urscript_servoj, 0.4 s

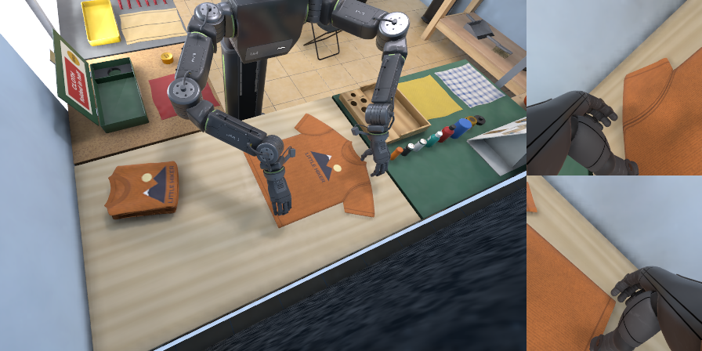R joints 78 37 -85 78 54 -59 49, 667 -192 63, 0 0 -100, 100 0 0, 57, tips 13 5 105, 18 75 105, 3 74 105, -10 75 102, -23 77 91. L joints 101 30 -123 77 70 -42 63, 667 176 62, 0 0 -100, -100 0 0, 57, tips 13 -5 105, 18 -75 106, 3 -74 105, -10 -75 102, -23 -77 91. Torso joints 635. Base. Camera 907 -431 819, -40 26 -88, 41 91 8
servoj([1.3693, 0.6453, -1.4788, 1.3533, 0.9510, -1.0360, 0.8501]) # right
rq_move(73) # right
set_thumb([0.013, 0.005, 0.105]) # right
set_index([0.018, 0.075, 0.105]) # right
set_middle([0.003, 0.074, 0.105]) # right
set_ring([-0.010, 0.075, 0.102]) # right
set_little([-0.023, 0.077, 0.091]) # right
servoj([1.7580, 0.5295, -2.1404, 1.3511, 1.2257, -0.7387, 1.0969]) # left
rq_move(74) # left
set_thumb([0.013, -0.005, 0.105]) # left
set_index([0.018, -0.075, 0.106]) # left
set_middle([0.003, -0.074, 0.105]) # left
set_ring([-0.010, -0.075, 0.102]) # left
set_little([-0.023, -0.077, 0.091]) # left
set_torso([0.635])
set_base([0.000, 0.000, 0.0000])

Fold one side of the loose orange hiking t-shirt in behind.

servoj([1.3057, 0.6366, -1.4907, 1.3291, 0.8906, -0.9684, 0.8690]) # right
rq_move(74) # right
set_thumb([0.013, 0.004, 0.105]) # right
set_index([0.018, 0.074, 0.105]) # right
set_middle([0.003, 0.075, 0.105]) # right
set_little([-0.023, 0.076, 0.091]) # right
servoj([1.6759, 0.4982, -2.1381, 1.2898, 1.1675, -0.6935, 1.1416]) # left
rq_move(73) # left
set_thumb([0.013, -0.004, 0.105]) # left
set_index([0.018, -0.075, 0.105]) # left
set_ring([-0.010, -0.076, 0.102]) # left
set_base([0.000, 0.000, -0.0002])
